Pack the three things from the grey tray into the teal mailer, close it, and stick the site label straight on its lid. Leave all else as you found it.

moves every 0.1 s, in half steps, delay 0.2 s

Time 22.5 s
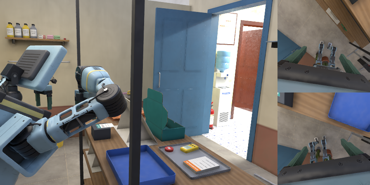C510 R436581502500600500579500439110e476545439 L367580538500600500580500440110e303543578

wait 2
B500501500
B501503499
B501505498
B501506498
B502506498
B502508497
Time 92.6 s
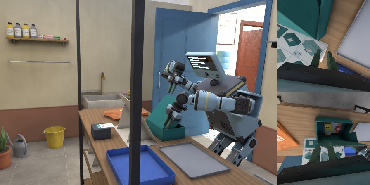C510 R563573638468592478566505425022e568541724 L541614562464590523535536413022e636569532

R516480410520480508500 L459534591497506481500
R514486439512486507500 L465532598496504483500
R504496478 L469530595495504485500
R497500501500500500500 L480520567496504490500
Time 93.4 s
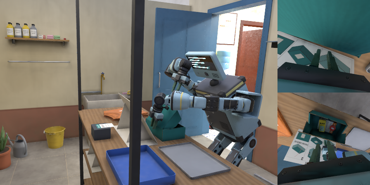C510 R566568620466593486575519437022e573535701 L528624589483596523536528411022e612573560

hold
hold
R500518500 L505502509494500493540
R497538503 L509504516488500487540
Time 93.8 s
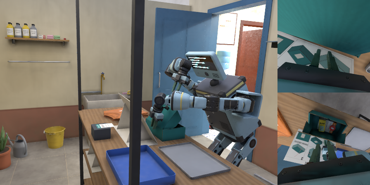C510 R566568620466593486575519437022e573535701 L528624589483596523536528411022e612573560

R488542502 L511504522487502484538
R488536497 L510504519486502486500
R509540504 L506502511
R533550513 L503500503497500497500
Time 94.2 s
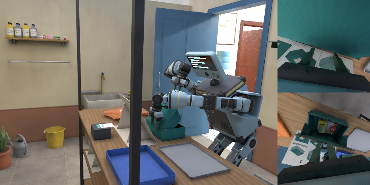C510 R564577620466593486575518437022e570539702 L530625593494599513537515408070e609572568

R535560516
R525564512 L502502501
R514566508499500504500
R503568503498500510500
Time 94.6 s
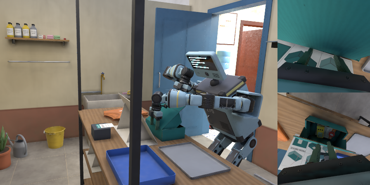C510 R572587623466593485576518437023e568542704 L530625593494599513537514408070e608572569

R494572500495502517500
R486572497491502522500e494514493
R484566496490502524500
R484558496491502522500
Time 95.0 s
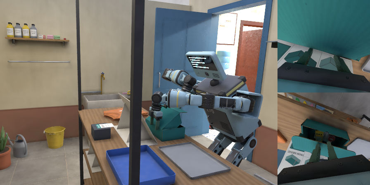C510 R573601624456588481574524437023e566545704 L530625593494599513538514408070e608572569

R481552494495500513500
R475544492
R471534491
R475528492501502496500
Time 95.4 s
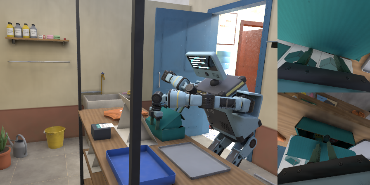C510 R570612622447582478571528436022e564550701 L530625593494599513538514408070e608572569

R486528497504502491500
R496532500506500485500
R501536503509500482500
R503532503507500481500e496514499
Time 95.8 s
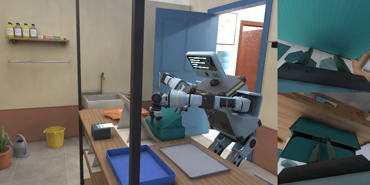C510 R567618621453586480573525436022e563554701 L530625593494599513538514408070e608572569

R501522503505500487500e497508501
R501506503
R514498508
R529490514
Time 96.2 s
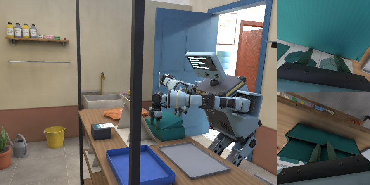C510 R568622622461591484575521437022e562556701 L530625593494599513538514408070e608572569

R531482514
R525480512
R515486506
hold
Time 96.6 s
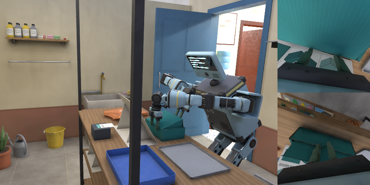C510 R574619625461591484575521437022e563554701 L530625593494599513538514408070e608572569

hold
R500500500
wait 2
R486488542501500498540 L501458503500500504460
R471478583501500496540 L505420509502500507460
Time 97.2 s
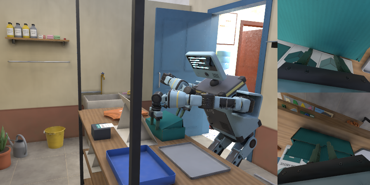C510 R575618625461591484575521437022e563553701 L530625593494599513537514408070e608572569

R466474601501500496537e498492620 L532422532496500500463
R465476598501500496500e507496617 L561450552490500492500
R461476594502502494500e513508619 L574466557488500491500e515450489
R453480591497504492500e521520620 L580474558488500491500
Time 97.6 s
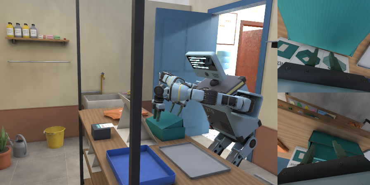C510 R567612648464592485575519437066e563553725 L539610601495599509537510408028e611562566

R447482580481512484500e531536633 L586480555490500492500
R440484569465522475500 L583490550491500494500
R432486563455528472500 L566514539493500495500
R427488559454530471500 L545538527
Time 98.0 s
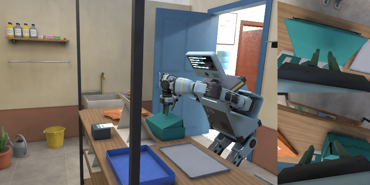C510 R557609663473593474570501429066e569561754 L555606612498600502538502407028e616554563

R424488556455530472500 L525556512
R422488555455528473500 L513560505
R421486557455530473500 L507556503
R420484561455530473500 L504546501
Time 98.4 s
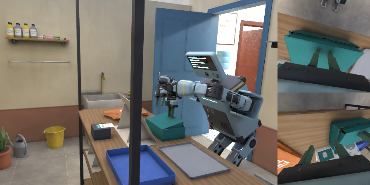C510 R538606678484582445546457423066e581573774 L562618616500600500538500407027e616557561

R420484561455528472500 L502528501
R418484560455528472500 L500504500498502499500
R417484562453530473500 L495472496493508502500
R417482562453530473500e508508507 L489448489484516507500
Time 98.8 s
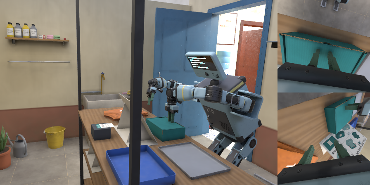C510 R523603690485565425521428433066e588579780 L562622616500600500537500407028e615559561

R417482564455530472500 L490452487474526511500
R417482562455528472500 L493470486466536515500
R417486564455528472500 L492480488461542517500
R423484560458528475500 L490478487461540517500
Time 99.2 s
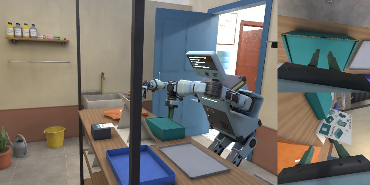C510 R502599706477536410487407466066e588581780 L560613613488597479516481403028e615551565

R453490537474518485500 L492476488461540517500
R485496511 L492476488461542517500
L494474489461542517500
L493476491461540517500
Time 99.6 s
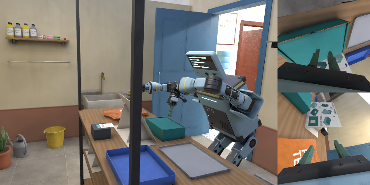C510 R494597713470524408476404483066e586583778 L558608611469586461493457410028e617544570

L490476492459540516500e509486506
Re500496500 L490474494462542515500e506498496
L491474494461542517500e503506486
L491472496461542517500e507496488
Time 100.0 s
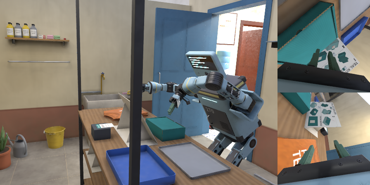C510 R494597713470524408476404483066e586583778 L556602609442565451473427437028e619540571

L492474499461540517500e508498486
L492474499461540517500e510498480
L492476499461542517500e513496477
L494474500464540516500e513504468
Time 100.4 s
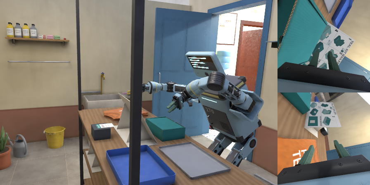C510 R494597713470524408476404483066e586583778 L554596608420541457469410471028e621540567

L498484499477524510500e506512474
hold
hold
L499500502
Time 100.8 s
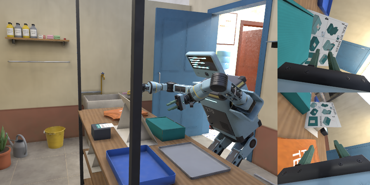C510 R494597713470524408476404483066e586583778 L554593608412531464472405489028e622541563

hold
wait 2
B500498502
B501494507
B502490512
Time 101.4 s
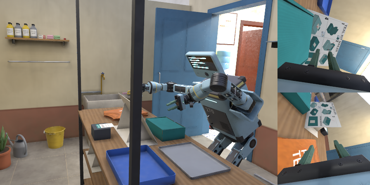C510 R494597713470524408476404483066e586583778 L554593608412531464472405488028e622541563

B502487516
B502484520
B503480524
B504477529
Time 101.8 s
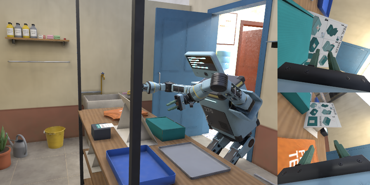C510 R489597708474524406477404482066e577583778 L553593607414531460472405487028e624541565

B505474533
B505471535
B505469538
B506467541
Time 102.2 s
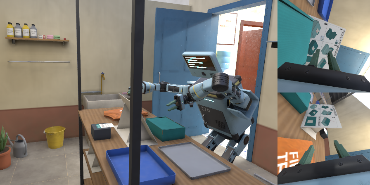C510 R479597699484524404479404480066e560583778 L553593605418531451474405484028e628541570

B506466543
B507464544
B507463545
B507463546
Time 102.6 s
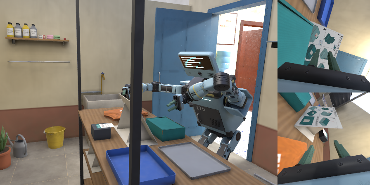C510 R468597685496524403482404477066e538583774 L554593601425531441476405481028e632541577

B507463547
B507463547
B507463546
B507464544
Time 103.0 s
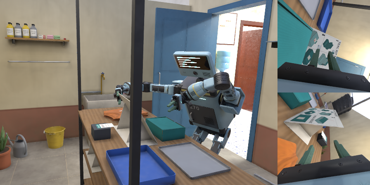C510 R457597668511524404485404475066e514583766 L555593598435531431479405478028e636541585

B506465543
B506467541
B506470539
B505472535
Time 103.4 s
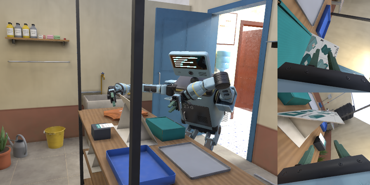C510 R450597652523524406489404473066e493583756 L556593595444531423482405475028e638541592

R502500499 B504474532
B504478528
B503481524
B502484520
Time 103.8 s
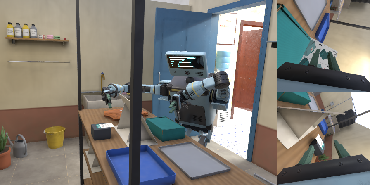C510 R446597639532524409491404472066e479583747 L557593592452531418485405474028e639541598

B502487515
B502491511
B501495506
hold
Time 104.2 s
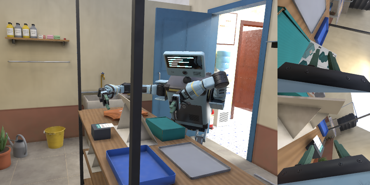C510 R444597632537524410493404471066e472583741 L557593591457531415486405473028e639541601

hold
hold
hold
hold
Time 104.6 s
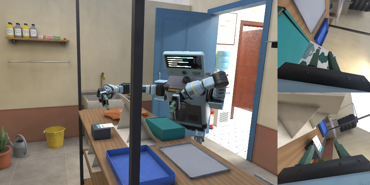C510 R444597632537524410493404471066e471583741 L558593591457531415486405473028e639541602

R508520476
R514538454
R518548443
R516546444
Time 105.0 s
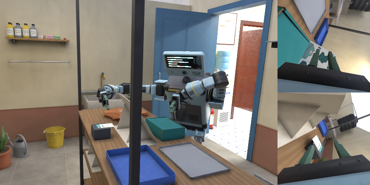C510 R446601627538524410493404471066e471584737 L558593591457531415486405473028e639541602

R517544446
R517544446500502500500
R517546446
R515542451
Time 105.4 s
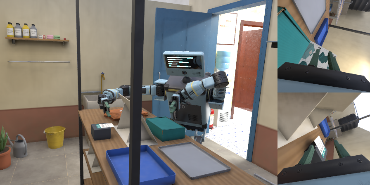C510 R450612614537524410493404472066e470588727 L558593591457531415486405473028e639541602

R509526470
R503510489
hold
hold
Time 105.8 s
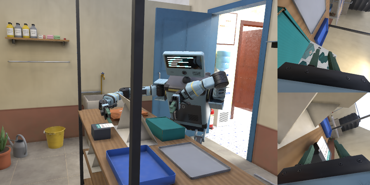C510 R452618607537524410493404472066e471591721 L558593591457531415486405473028e639541602

hold
R505502488
R510504477
R514506470
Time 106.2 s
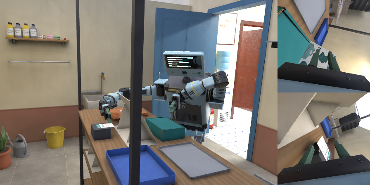C510 R452618607537524410493404472066e471591721 L558593591457531415486405473028e639541602

R511508469
R512508471
R511506474500498500500
R507504483
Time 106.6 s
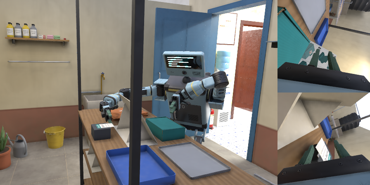C510 R455619600537524410493404472066e472593715 L558593591457531415486405473028e639541602

hold
hold
hold
R500500500500500500460
R500500500500500500460
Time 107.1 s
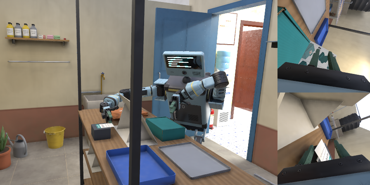C510 R456620598538524411493404471066e472593713 L558593591457531415486405473028e639541602

R500500500500500500460
R500500500500500500460
R499500498500500500469
hold
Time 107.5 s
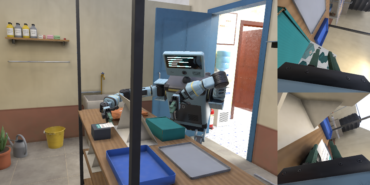C510 R456620599538524411493405471017e472593713 L558593591457531415486405473028e639541602

hold
hold
R497488499
R492470497
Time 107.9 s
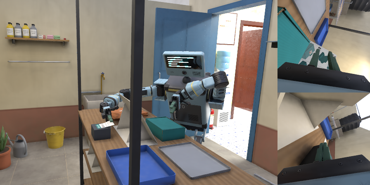C510 R456620598538524411493404471000e472593712 L558593591457531415486405473028e639541602

R488456495
R488452495
R487450496e501470493
R481446499
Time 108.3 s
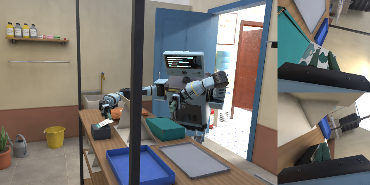C510 R454613597538524411493404471000e472589711 L558593591457531415486405473028e639541602

R478446523
R473460561
R468474589
R469478600
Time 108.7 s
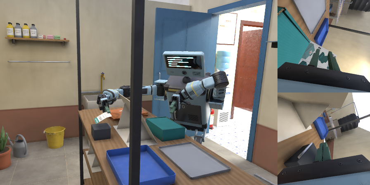C510 R450602600538524411493405471000e471584715 L558593591457531415486405473028e639541602

R472480598499500498500
R472482598
R471482599
R471482599
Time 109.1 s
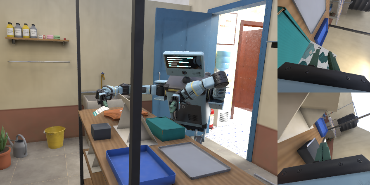C510 R442596625537524410492404472000e470583734 L558593591457531415486405473028e639541602

R478486575
R489494535
R498500505
hold
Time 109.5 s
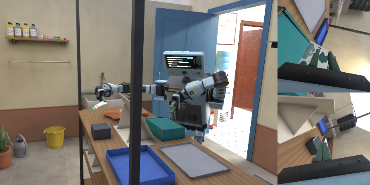C510 R438593641537524410492404472000e472582744 L558593591457531415486405473028e639541602

hold
hold
hold
B500502498
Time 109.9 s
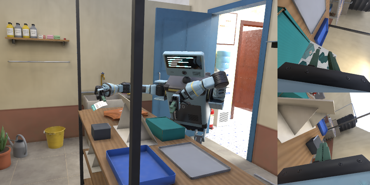C510 R438594641538524410492404472000e472582744 L558593591457531415486405473028e639541602

B499506493
B499510488
B498513484
B498516480
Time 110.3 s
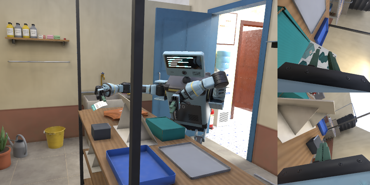C510 R438594642536524410491405472000e474582746 L557593591456531416486405473028e639541600

B498520476
B498524472
B497526469
B497529466
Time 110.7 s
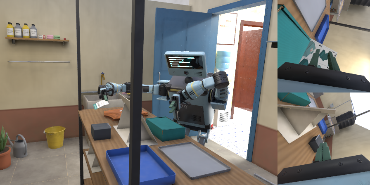C510 R441594652530524408490404472000e485582753 L556593593450531419484405474028e639541596

B497531463
B497533460
B496535457
B496536456
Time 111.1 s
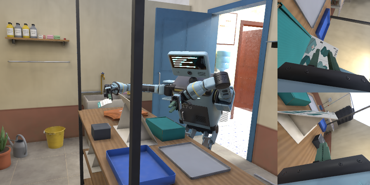C510 R448594668519524405486404474000e502582762 L555593595441531426481405476028e638541589

B497537456
B497538455
R500500497 B497538454
B496537454
